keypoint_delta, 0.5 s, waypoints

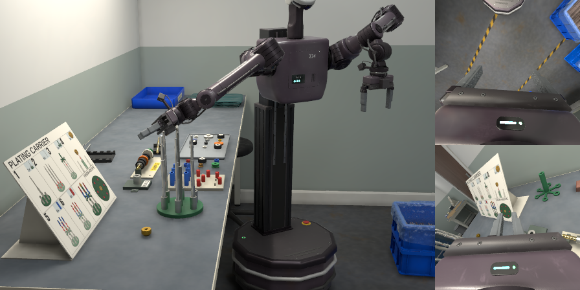R -265 470 1749, -73 29 -62, -43 50 75, 18. L 601 428 1954, 0 100 0, 91 0 42, 110. Base. Camera 659, 0 28 96, 100 1 0

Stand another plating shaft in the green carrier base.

R401481626469536553510554546 L500500500500500500500500500 B500500500
